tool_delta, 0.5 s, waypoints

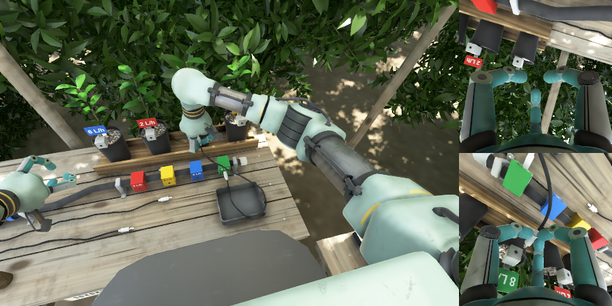R -99 528 460, -2 100 8, -95 1 -32, 6, tips 0 -13 132, 7 7 131, -4 9 132. L -461 481 312, -5 57 82, -62 63 -47, 31, tips 0 23 133, 20 -12 133, -21 -11 133. Base. Camera 684, 0 78 63, 100 0 0

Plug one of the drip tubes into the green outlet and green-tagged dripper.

R493498501500501503498t500517488i482487483m515484482 L501498500t500500500i500501500m499499500 B500500500
